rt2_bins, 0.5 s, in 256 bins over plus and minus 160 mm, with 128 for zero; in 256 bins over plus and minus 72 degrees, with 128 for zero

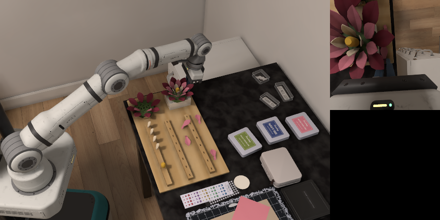R 608 427 25, -19 -8 -98, -39 92 0, 7. Base. Camera 642 -741 1258, -7 64 -76, 100 9 -2

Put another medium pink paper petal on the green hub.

0 119 148 157 127 128 124 242 128 128 128
